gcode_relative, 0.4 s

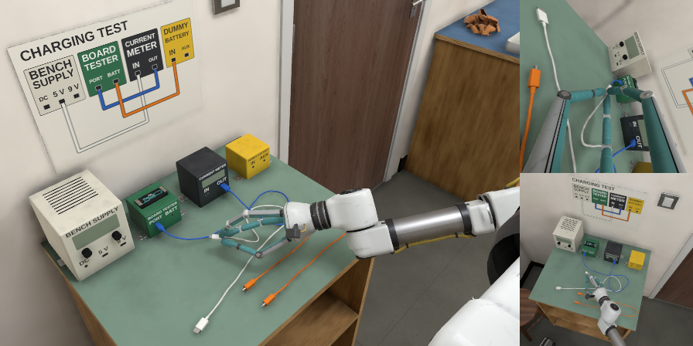R 581 -81 860, 64 69 -35, 75 -44 49, 4, tips 0 -8 200, 8 4 199, -7 5 200. Camera 13 280 1593, 60 -49 -64, -64 -77 -1

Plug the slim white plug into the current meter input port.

G91 G1 X21.8 Y-28.4 Z-3.3 A1.2 B-0.3 C-15.8 S0.6
